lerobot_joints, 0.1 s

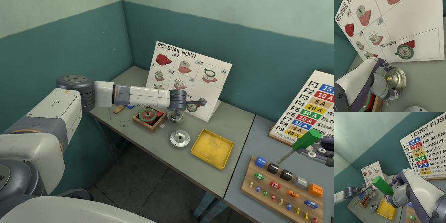R joints 57 87 -81 121 10 11 142, 475 -220 261, 8 95 -31, 100 -8 0, 11, tips 15 28 124, 15 64 125, 7 45 63, -10 43 56, -22 42 51. L joints 70 38 -94 93 35 -74 93, 612 199 52, -1 0 -100, -91 -42 1, 68, tips 15 -7 125, 24 -87 125, 6 -91 125, -10 -43 56, -22 -42 51. Torso joints 775. Base. Head 24 48. Camera 122 32 645, 61 27 -74, 41 -91 0
{"right_j1.pos": 56.9, "right_j2.pos": 87.3, "right_j3.pos": -80.8, "right_j4.pos": 121.4, "right_j5.pos": 10.2, "right_j6.pos": 11.1, "right_j7.pos": 141.5, "right_grip.pos": 12, "right_thumb_x.pos": 14.9, "right_thumb_y.pos": 28.1, "right_thumb_z.pos": 123.8, "right_index_x.pos": 15.1, "right_index_y.pos": 64.0, "right_index_z.pos": 125.1, "right_middle_x.pos": 6.9, "right_middle_y.pos": 45.0, "right_middle_z.pos": 63.2, "right_ring_x.pos": -10.0, "right_ring_y.pos": 43.1, "right_ring_z.pos": 55.9, "right_little_x.pos": -22.0, "right_little_y.pos": 42.0, "right_little_z.pos": 50.5, "left_j1.pos": 69.6, "left_j2.pos": 37.9, "left_j3.pos": -93.7, "left_j4.pos": 92.8, "left_j5.pos": 34.6, "left_j6.pos": -73.9, "left_j7.pos": 93.4, "left_grip.pos": 70, "left_thumb_x.pos": 14.9, "left_thumb_y.pos": -6.6, "left_thumb_z.pos": 124.5, "left_index_x.pos": 23.8, "left_index_y.pos": -87.5, "left_index_z.pos": 125.4, "left_middle_x.pos": 5.9, "left_middle_y.pos": -91.0, "left_middle_z.pos": 125.2, "left_ring_x.pos": -10.0, "left_ring_y.pos": -43.3, "left_ring_z.pos": 55.8, "left_little_x.pos": -21.8, "left_little_y.pos": -41.5, "left_little_z.pos": 50.6, "t1.pos": 775.4, "forward.pos": 0.0, "left.pos": 0.0, "turn_left.pos": 0.0, "pan.pos": 24.0, "tilt.pos": 48.0}

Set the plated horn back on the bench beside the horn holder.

{"right_j1.pos": 56.8, "right_j2.pos": 87.3, "right_j3.pos": -80.7, "right_j4.pos": 121.5, "right_j5.pos": 10.6, "right_j6.pos": 11.2, "right_j7.pos": 141.0, "right_grip.pos": 0, "right_thumb_x.pos": 16.1, "right_thumb_y.pos": 40.2, "right_thumb_z.pos": 120.4, "right_index_x.pos": 17.0, "right_index_y.pos": 51.8, "right_index_z.pos": 121.7, "right_middle_x.pos": 6.9, "right_middle_y.pos": 45.1, "right_middle_z.pos": 63.2, "right_ring_x.pos": -10.1, "right_ring_y.pos": 43.3, "right_ring_z.pos": 55.8, "right_little_x.pos": -21.6, "right_little_y.pos": 42.1, "right_little_z.pos": 50.4, "left_j1.pos": 68.0, "left_j2.pos": 35.4, "left_j3.pos": -95.1, "left_j4.pos": 89.2, "left_j5.pos": 33.0, "left_j6.pos": -71.9, "left_j7.pos": 95.3, "left_grip.pos": 55, "left_thumb_x.pos": 15.4, "left_thumb_y.pos": -19.8, "left_thumb_z.pos": 124.3, "left_index_x.pos": 23.0, "left_index_y.pos": -80.5, "left_index_z.pos": 125.4, "left_middle_x.pos": 6.0, "left_middle_y.pos": -84.1, "left_middle_z.pos": 124.4, "left_ring_x.pos": -10.3, "left_ring_y.pos": -42.7, "left_ring_z.pos": 56.0, "left_little_x.pos": -21.3, "left_little_y.pos": -41.1, "left_little_z.pos": 51.5, "t1.pos": 775.9, "forward.pos": 0.0, "left.pos": 0.0, "turn_left.pos": 0.0, "pan.pos": 23.9, "tilt.pos": 48.0}
